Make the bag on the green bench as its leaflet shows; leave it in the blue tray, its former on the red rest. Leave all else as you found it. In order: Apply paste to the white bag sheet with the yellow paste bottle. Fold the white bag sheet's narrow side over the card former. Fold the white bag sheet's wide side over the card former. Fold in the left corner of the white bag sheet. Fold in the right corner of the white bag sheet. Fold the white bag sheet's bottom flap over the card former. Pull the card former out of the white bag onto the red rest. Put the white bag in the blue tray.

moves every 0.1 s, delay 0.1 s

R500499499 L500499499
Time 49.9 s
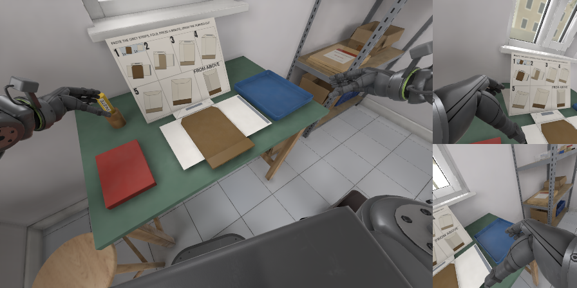C553 R579557346425558533546509588081t513490603i518589604m503590605r489590602l476588586e623531238 L424561333561561550561503421081t513510603i518411604m503411605r489410602l476412586e377573236

R500497499 L500498499
R500493499e500494500 L500493499e500494500
R500486499e500486500 L500486499e500486500
R500478499e500478500 L500478499e500478500
R500471499e500474500 L500471499e500473501
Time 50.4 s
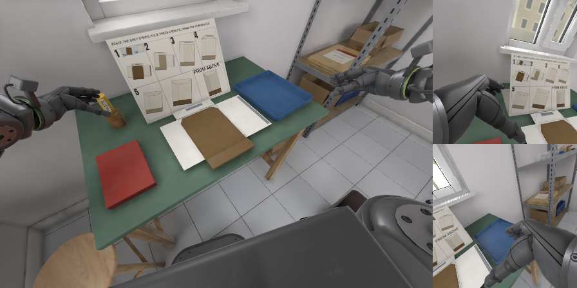C553 R579557346425558533546509588081t513490603i518589604m503590605r489590602l476588586e623531238 L424561333561561550561503421081t513510603i518411604m503411605r489410602l476412586e377571236

R500465499e500471500 L499466499e500470502
R499464499e500470500 L499464499e500469502
R499467499e500470500 L500466499e500469501
R499469499e500470500 L500469499e500470500
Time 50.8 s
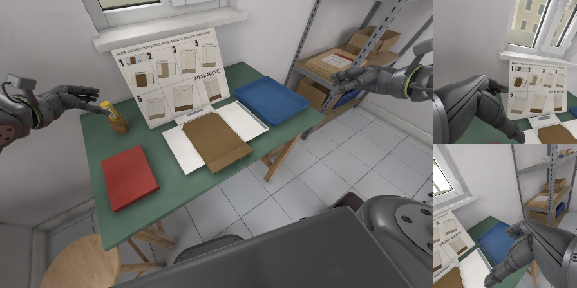C553 R579555346425558533546509588081t513490603i518589604m503590605r489590602l476588586e623530238 L424560333561561550561503421081t513510603i518411604m503411605r489410602l476412586e377571237

R500470499e500470500 L500470499e500471500
R500470499e500471500 L500470499e500471500
R500470499e500471500 L500470498e500471500
R500471498e500471500 L500471498e500472500
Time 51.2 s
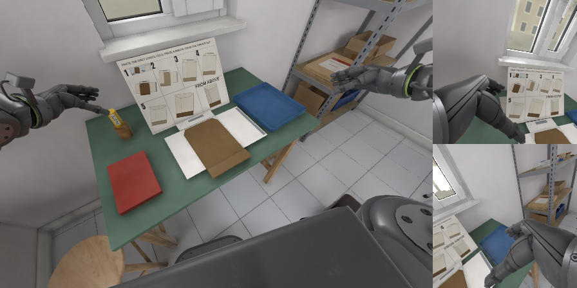C553 R579555346425558533546509588081t513490603i518589604m503590605r489590602l476588586e623530238 L424559333561561550561503421081t513510603i518411604m503411605r489410602l476412586e377571237

R500472498e500472500 L500472499e500472499
R500471498e500471500 L500471499e500471499
R500469499e500469500 L500470499e500470500
R500469499e500470501 L500470499e500470500
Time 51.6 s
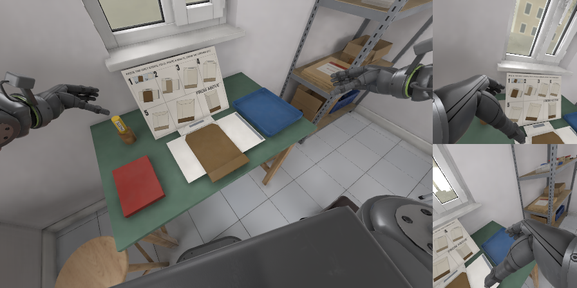C553 R579556346425558533546509588081t513490603i518589604m503590605r489590602l476588586e623530238 L424560333561561550561503421081t513510603i518411604m503411605r489410602l476412586e377571237

R500472499e500470501 L500473499e500471498
R500478499e500473500 L499478499e500475497
hold
hold
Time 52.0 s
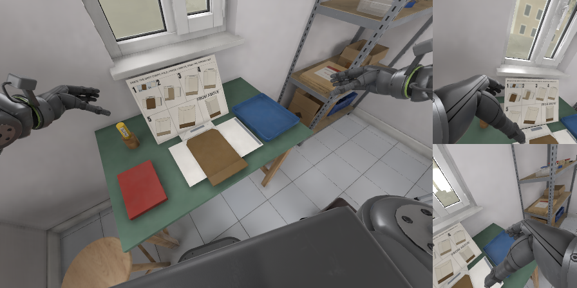C553 R579557346425558533546509588081t513490603i518589604m503590605r489590602l476588586e623531238 L424561333561561550561503421081t513510603i518411604m503411605r489410602l476412586e377572236

hold
hold
hold
B502495503
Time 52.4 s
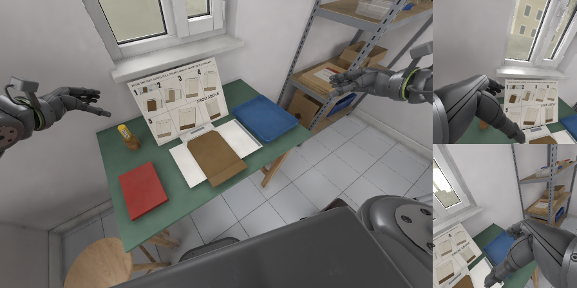C553 R579557346425558533546509588081t513490603i518589604m503590605r489590602l476588586e623531238 L424561333561561550561503421081t513510603i518411604m503411605r489410602l476412586e377573236

B506485510
L502499500 B511473518
B516462525
B521452531
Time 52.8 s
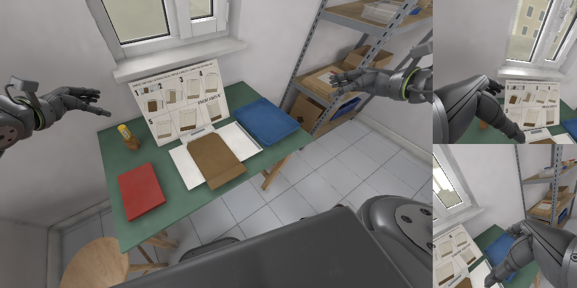C553 R580557346425558533546508588081t513490603i518589604m503590605r489590602l476588586e624532239 L425561334562561550561503421081t513510603i518411604m503411605r489410602l476412586e378573238

B524446536
B525442539
B525441539
B525443538
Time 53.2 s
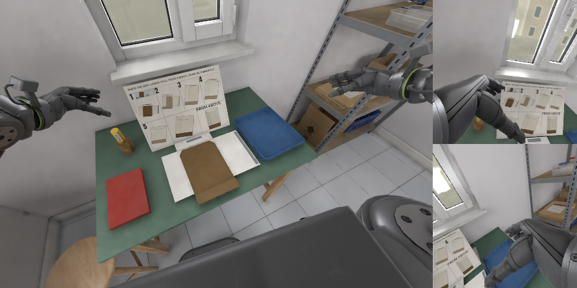C553 R579557346425558533546509588081t513490603i518589604m503590605r489590602l476588586e623531238 L424561333561561550561503421081t513510603i518411604m503411605r489410602l476412586e377573236

B523448534
B519456529
B515465523
B510476516
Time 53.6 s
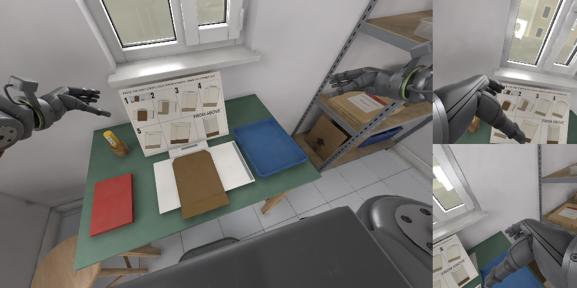C553 R579557345425558533546509588081t513490603i518589604m503590605r489590602l476588586e622531237 L424561333561562550561503421081t513510603i518411604m503411605r489410602l476412586e376572235

B505489508
hold
R497497497
hold
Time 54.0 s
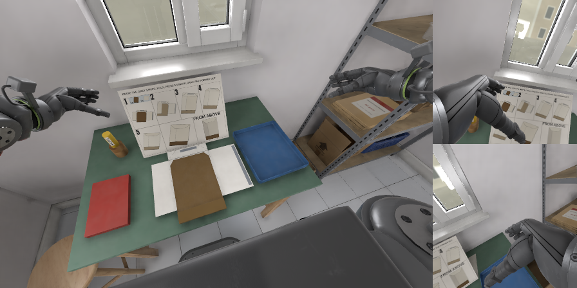C553 R579557345425558533546509588081t513490603i518589604m503590605r489590602l476588586e623531238 L424561333561561550561503421081t513510603i518411604m503411605r489410602l476412586e377572236

hold
hold
hold
hold
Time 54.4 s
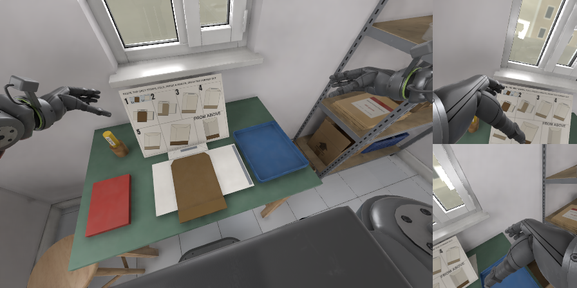C553 R579557346425558533546509588081t513490603i518589604m503590605r489590602l476588586e623531238 L424561333561561550561503421081t513510603i518411604m503411605r489410602l476412586e377572236

hold
R499499498
hold
hold
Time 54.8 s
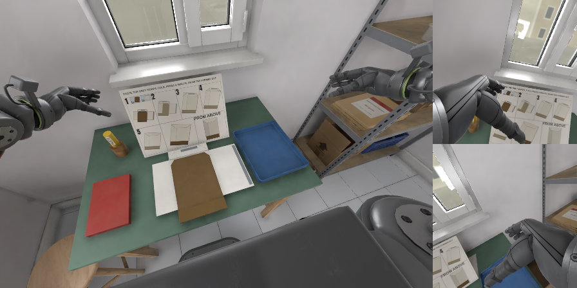C553 R579557346425558533546509588081t513490603i518589604m503590605r489590602l476588586e623531238 L424561333561561550561503421081t513510603i518411604m503411605r489410602l476412586e377572236

R496509497489504509500t500504501i500496501m500496500r500496500l500497502 L485517501501498499500t500496501i500504501m500504500r500505500l500503502
R491519495478507519500t500510501i500490501m500490500r500490500l500493504 L470534504502495498500t500490501i500510501m500510500r500510500l500507504
R486526493469511526500t500511501i500488501m500488500r500488500l500491504 L457549506502493497500t500489501i500512501m500512500r500512500l500509504
R484529492464512528500t500512500i500488500m500488500r500488500l501490504 L452555507503492496500t500488500i500511500m500512500r500512500l501510504
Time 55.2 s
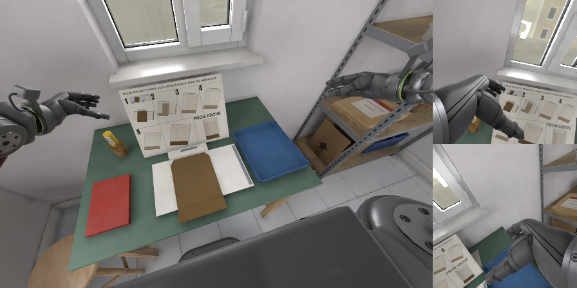C553 R577561345419551528548531582070t513498605i518580606m503581605r489581602l476582589e623531241 L418569335561559553564503423069t513502605i518420606m503419605r489419602l476418589e377574230

R483528491463514528500t500511500i500489500m500488500r500488500l501491503 L451557507503492496500t500494501i500502500m500501500r500505500l501505502
R483528491462515528500t500512500i500489500m500488500r500488500l500490502 L451558506503492496500t501479499i500509500m500505500r500504500l500503501
R483527490462516527500t500507500i500497500m500498500r500494500l500494501 L451557506503492496500t500498500i500500499m500501500
R483526489461517526500t501520497i500491499m500495499r500496500l500495500 L450558506502491496500t501484498i500509500m500506500
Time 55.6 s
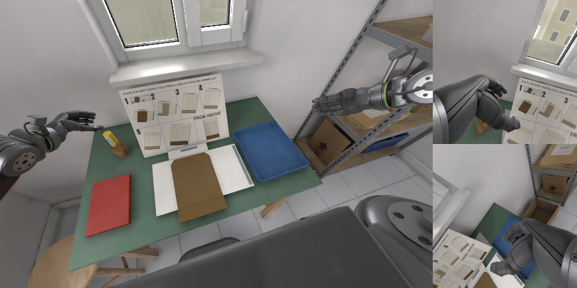C553 R572570342409534525542573553045t513511605i518568606m503568605r490568602l477570592e624530247 L402586338559555559570502428047t513486605i518429605m503425605r490426602l477424591e378578222

R483524489461517525500t500502500i500498500m500497500 L450558507502491496500t499508500i500498500m500502500
R483523488460518524500t501512498i500491499m500494499 L451558507502491497500m500501500
R483522489461518524500t499493501i500502500m500499500 L451558507503491497500l500501501
R484521489460518523500i500502500 L453555507503492497500
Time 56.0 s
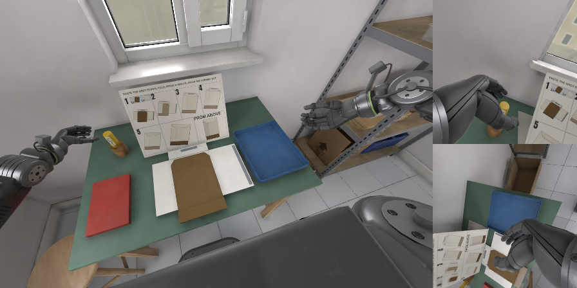C553 R566577339407521531525596510030t513520604i518561605m503565605r490566602l477568592e624531252 L387604340556551566576501435053t512493605i518427606m503427605r490426602l477424591e380582221

R484519489460519522500 L465540505502494498500l500501500
R484518490460519522500t500497500 L480523503
R484517490460519521500 Ll500499500
R485516491460520521500 Ll500499500
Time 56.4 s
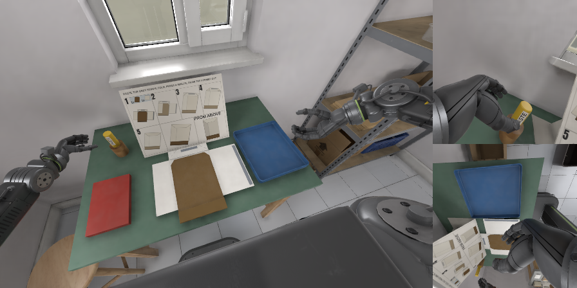C553 R561583337411514543498594465040t512514604i518565605m503566605r490566602l477568592e624532257 L379614342554549569579500438055t512494605i518427605m503427605r490426602l477425592e381584223

R486516492460520520500 L499500499500499500500
R487515493459520520500
R487515494459520520500
R489514495459520520500
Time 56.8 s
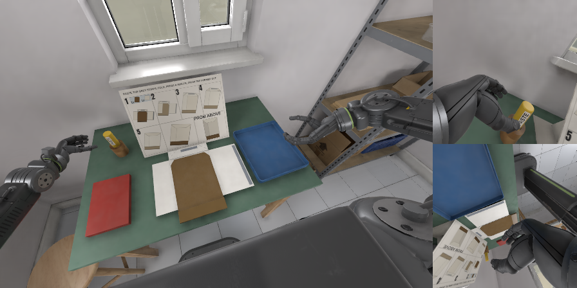C553 R557588335418517555468567433040t512514604i518565605m503566605r490566602l477568592e624534262 L378615342553549569579500439055t512494605i518427605m503427605r490426602l477425592e381585223

R490514496460520520500
R491513497460520519500
R493513499460520519500
R494513501460521520500
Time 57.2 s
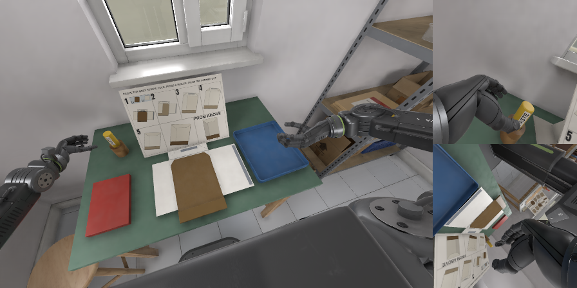C553 R554592335427526563442525422040t512514604i518565605m503566605r490566602l477568592e624537266 L378615342553549569579500439055t512494605i518427605m503427605r490426602l477425592e381585223

R497514502460521520500
R499515503460522520500
R502516504461522521500
R504517505461523521500
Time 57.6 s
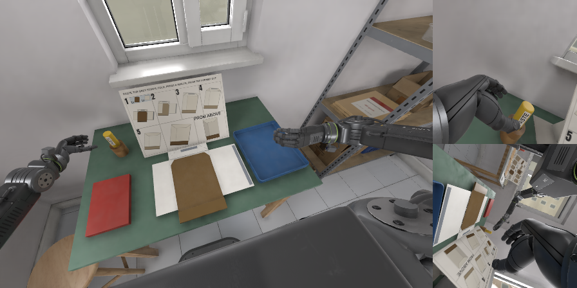C553 R554597336435539565425478438040t512514604i518565605m503566605r490566602l477568592e623540269 L378615342553549569579500439055t512494605i518427605m503427605r490426602l477425592e381585223

R507518507462523521500
R510519507463524522500
R514521508464525522500
R518523508465526522500
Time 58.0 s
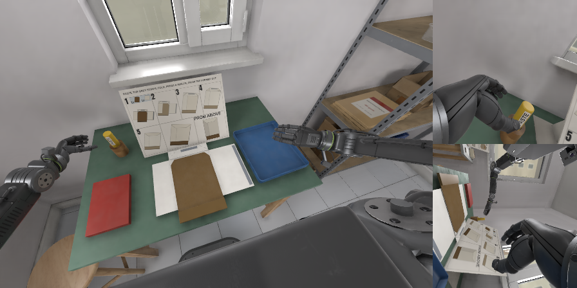C553 R557604338440551562423441475040t512514604i518565605m503566605r490566602l477568592e623543271 L378615342553549569579500439055t512494605i518427605m503427605r490426602l477425592e381585223

R522524508466527523500
R526526507467528523500
R531528505468529524500
R534529504470529522500
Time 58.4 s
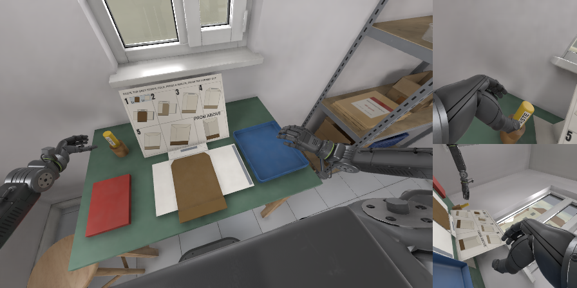C553 R564612341444559559440422521040t512514604i518565605m503566605r490566602l477568592e623545272 L378615342553549569579500439055t512494605i518427605m503427605r490426602l477425592e381585223

R527522502479522516500
R516513500488513509500
hold
R502501499
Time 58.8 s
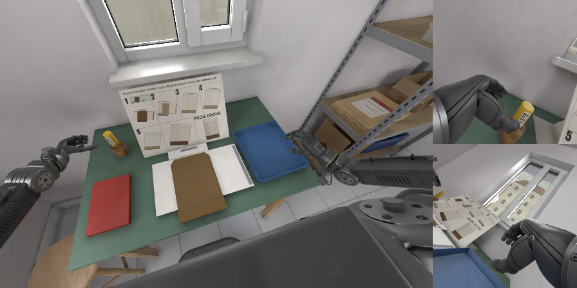C553 R571618342446562558458421545040t512514604i518565605m503566605r490566602l477568592e622547273 L378615342553549569579500439055t512494605i518427605m503427605r490426602l477425592e381585223

R501499499500501500500
hold
hold
hold
hold
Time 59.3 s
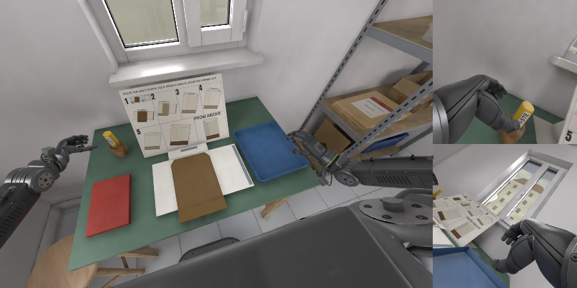C553 R571618342447562558458421545040t512514604i518565605m503566605r490566602l477568592e622547272 L378615342553549569579500439055t512494605i518427605m503427605r490426602l477425592e381585223

hold
R499499499 L501499498
hold
hold
R500499498 L500499499
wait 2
R500499499
L504503505
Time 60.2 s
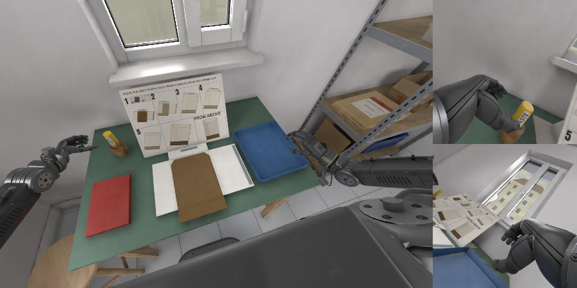C553 R571617341447562558458421545040t512514604i518565605m503566605r490566602l477568592e622547272 L378615342553549569579500439055t512494605i518427605m503427605r490426602l477425592e381585223

L511509516
L518516526
L522519531
L522520530e518519531
